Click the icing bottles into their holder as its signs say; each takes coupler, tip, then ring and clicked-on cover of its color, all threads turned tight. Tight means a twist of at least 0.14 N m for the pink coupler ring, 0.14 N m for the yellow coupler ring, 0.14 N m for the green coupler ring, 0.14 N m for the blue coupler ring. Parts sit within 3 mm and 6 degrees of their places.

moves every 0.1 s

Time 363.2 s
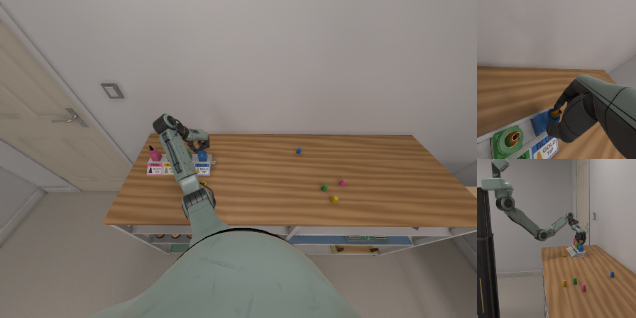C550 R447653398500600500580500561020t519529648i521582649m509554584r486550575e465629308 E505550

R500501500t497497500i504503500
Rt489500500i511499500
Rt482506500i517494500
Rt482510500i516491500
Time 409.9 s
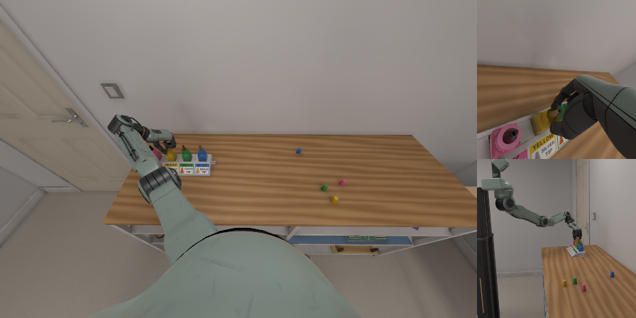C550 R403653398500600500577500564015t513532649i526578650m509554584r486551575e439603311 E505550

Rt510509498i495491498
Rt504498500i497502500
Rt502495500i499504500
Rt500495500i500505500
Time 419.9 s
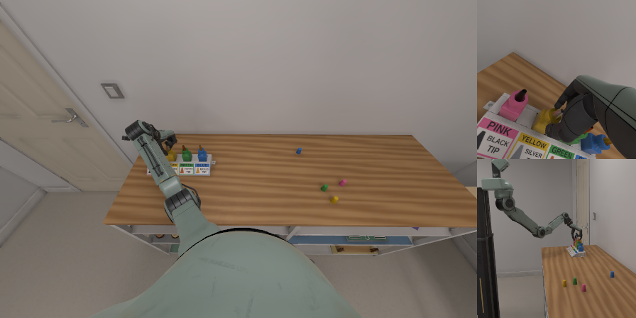C550 R402654398501600500505500600024t519526649i519586650m508552589r487549579e454626304 E505550

R500501501500463501500
R500501501499463501500
R500501500499464501500
R500501500499464501500
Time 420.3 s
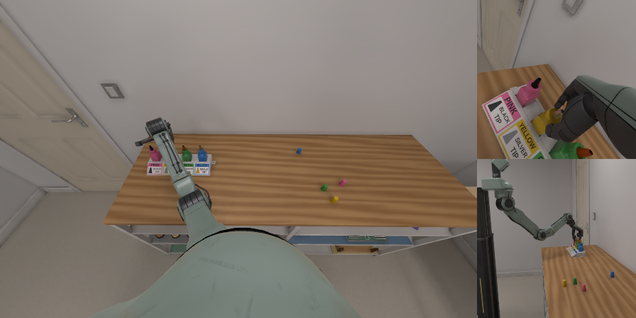C550 R402655398501600500457500590024t519526649i519586650m508552589r487549579e462629307 E505550

R500501500499463501500
R500500501500463501500
R500501500499463501500
R500501500499464500500
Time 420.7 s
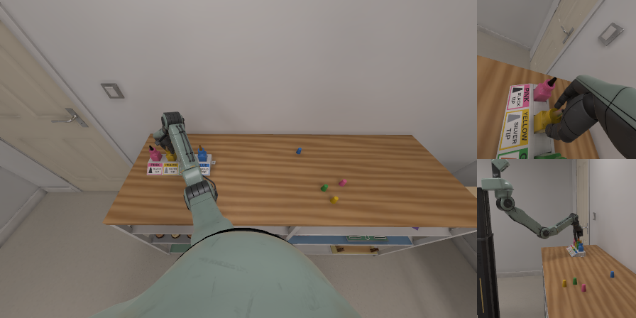C550 R402655398501600500412501547024t519526649i519586650m508552589r487549579e466623315 E505550

R500500500499467500500
R500500500499471501500
R500499500499479501500
R501499499499488500500
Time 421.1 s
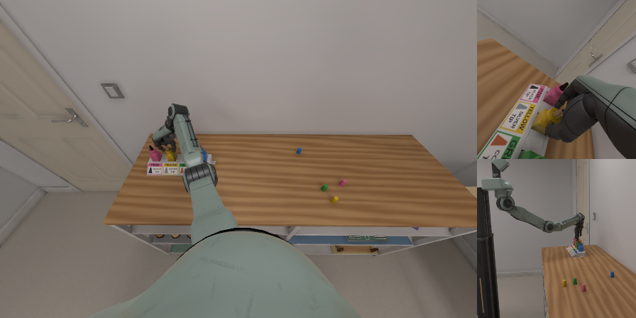C550 R402655398500600500400500506024t519526649i519586650m508552589r487549579e466611324 E505550

R501500499499495500500
hold
R500500500500500500500
hold
Rt500504500i500497500
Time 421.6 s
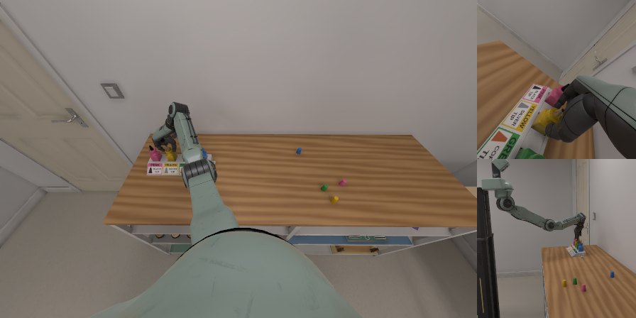C550 R402655398500600500400500501024t519526649i519586650m508552589r487549579e466609325 E505550

R500500500500501500500t500507500i501493500
R500500500500503500500t500510500i501490500
R500500500500505500500t500501500i501493500
R500500500500506500500t500503499i500497499
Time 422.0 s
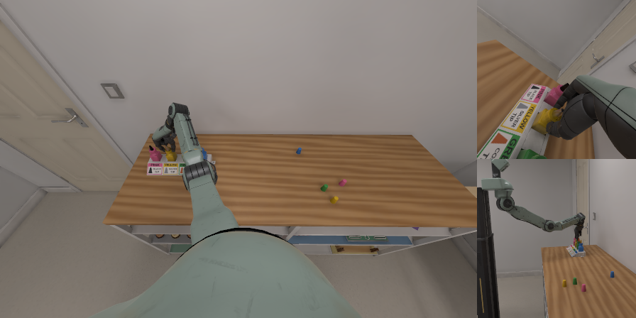C550 R402655398500600500400500506017t519530650i520581651m508552589r487549579e466610324 E505550

R500501500500510500500t501508498i501493498m500500498r500500498
R500500500500515500500t502509498m500500496r500500496
R500500500500520500500t502508498
R500500500500525500500m500500496r500500497
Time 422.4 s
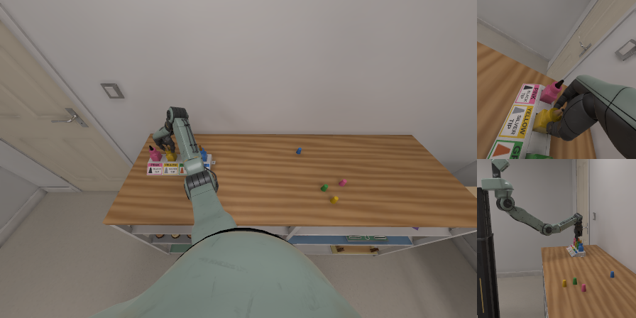C550 R402655398500600499405500532016t519531649i521580650m508552585r487549576e467618319 E505550

R500500500500527500500m500500496r500500497
R500500499501528500500m500500496r500500497
R500500500501528500500m500500496r500501497
R500499500500526499500
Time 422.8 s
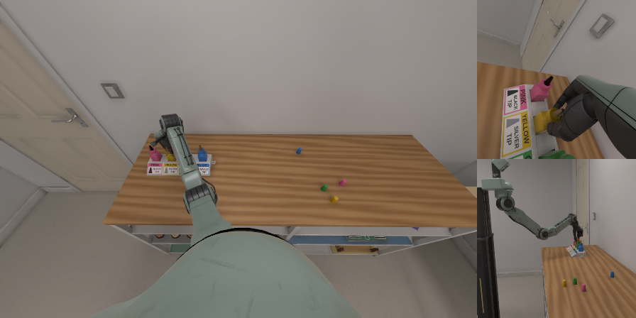C550 R402655398500600500427500568017t517531649i521580650m508552580r487549572e466627311 E505550

R500499500500522499500
R500500500500518500500t504507499m500501499r500501499
R500499500500512500500
R500499500500507499500
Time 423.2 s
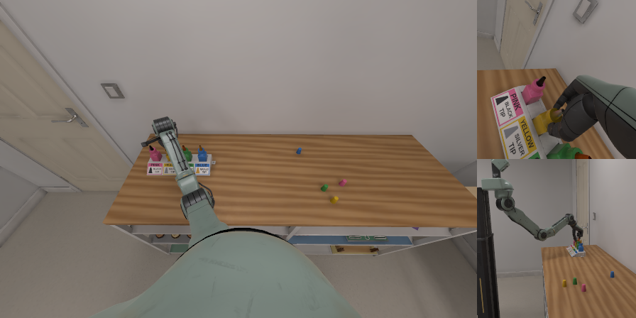C550 R402655398500600499444500583017t516530649i521580650m508553579r487550571e464629308 E505550

R500500500500504499500t507508499
hold
hold
hold
R499499499500496500500t504506499i500495499
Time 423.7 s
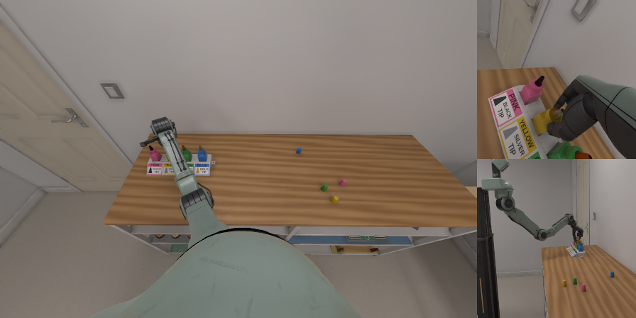C550 R402655398500600499446501584017t517530649i521580650m508553579r487550571e463629307 E505550

R499499499500492500500t501502500i500499500
R499500499500485500500t500499500i501500500
R500500499500477500500i500501500
R500500500500471500500t500499500
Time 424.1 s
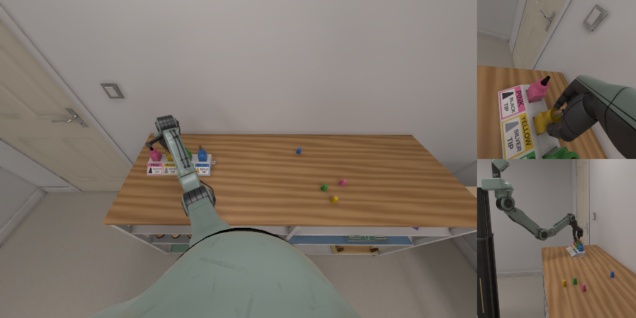C550 R402655398501600500428501570019t517529649i521582651m508553579r487550571e465627310 E505550

R500500500500467501500t500499500i500501500
R501500500499469501500t500497500i500503500
R501500501499474500500t500495500i499505500m500500502r500499503
R501499500500481500500t501497500m500499506r500498506
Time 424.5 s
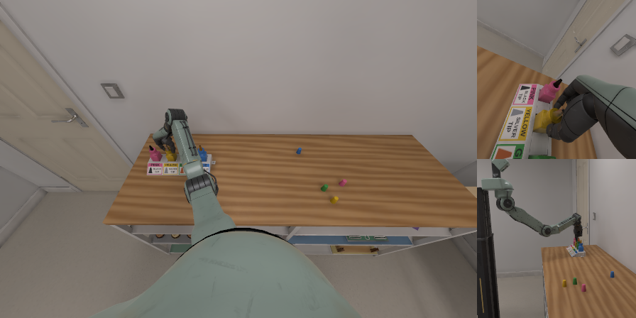C550 R401655398501600500405501531024t517526649i520585651m508553579r487550571e467619318 E505550

R500499499500488501500t502500500m500499508r500499506
Rr500499505
R501500500499499500500i500499499m500500504
Rm500500503r500500502
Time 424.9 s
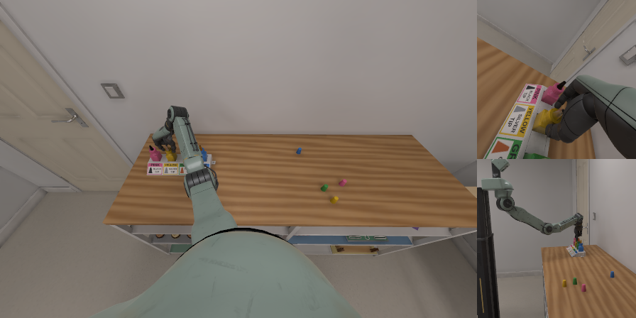C550 R402655398500600500402500520025t519526649i520587650m508552587r487548578e467616321 E505550

R500500500500500500500
R500500500t500502500i499499500r500500501
R500500500500501500500t500506500i500495500
R500500500500503500500t500509500i500492500
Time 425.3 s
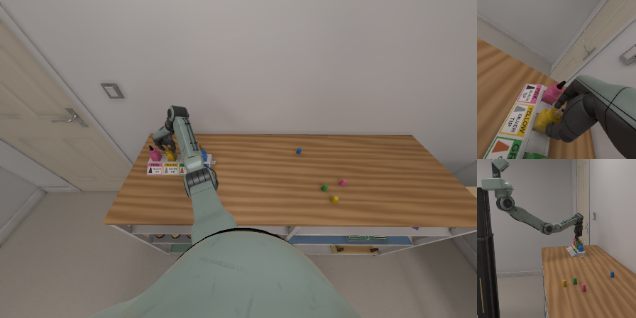C550 R402655398500600500402500520021t519528649i520585650m508552589r487548580e467616321 E505550

R500500500500506500500t500510500i501490500
R499499500500509500500t500502499i500499499
R499500500500515500500t501509497i501493498m500501498r500500498
R499500500500521500500t503517495i502486496m500500496r500500496
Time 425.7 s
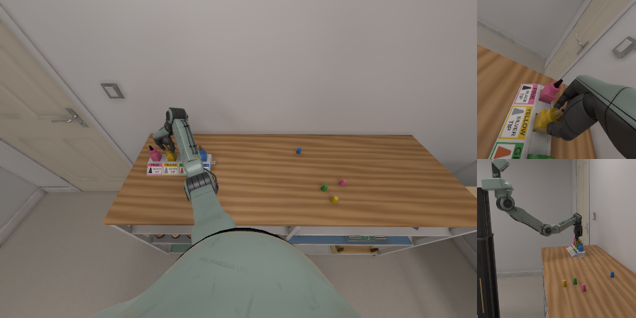C550 R402655398500600499406500535017t517530649i520581650m508552589r487548579e467620318 E505550

R500500500501525500500t504521494i502483495
R500499500501527500500t506521494m500500496r500500496
R499499499500527500500t508520495m500500496r500500497
R499499500500525500500t510520495m500500496r500500497
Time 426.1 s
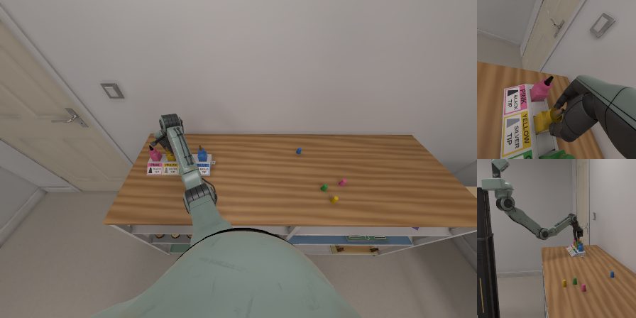C550 R402655398500600499427500568015t513532648i521579649m508552583r487548574e466627310 E505550

R500499500500522499500t512520495m500500496r500501497
R500499500500517499500
R499499500501510500500m500500496r500501497
hold
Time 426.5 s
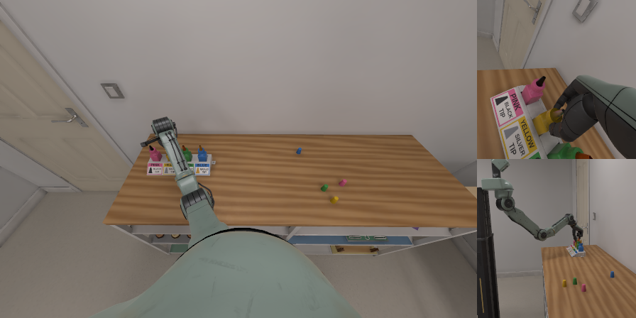C550 R402656398500600500445500584015t513532648i521579649m508552578r487549571e464629307 E505550

Rt513520495m500501498r500501497
R500499500
Rt511517496i501488497m500501499r500501499
R500500500t504506499i500495499m500499500r500500501
Rt500499500i500501500r500499501
Rr500499501
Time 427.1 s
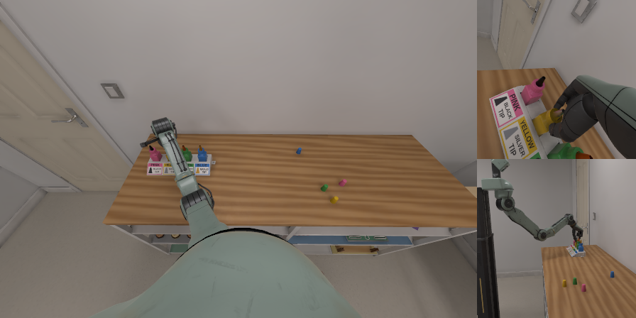C550 R401655398500600500445500584017t513530648i521580649m508552576r487550569e463629307 E505550

Ri500501500
Rt501500500
Rt501498500i500502500
Rt502493500i499507500m500500503r500499503
Rt504492500i499509500m500500507r500499506
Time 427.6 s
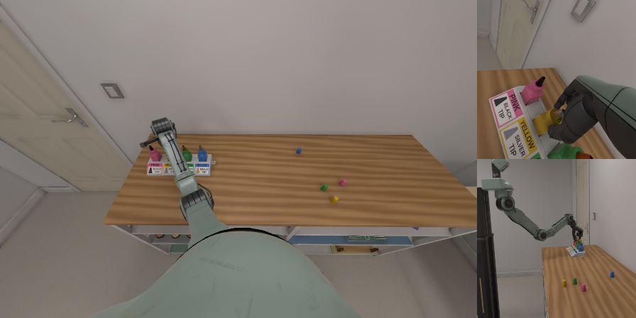C550 R401655398500600500446500584025t514525648i520586649m508552578r487549571e463629307 E505550

R500496500t504495500i499506500m500499508r500499507
R500491500t504499500m500500508r500500506
R501485500m500501506r500500504
R502481500r500500503
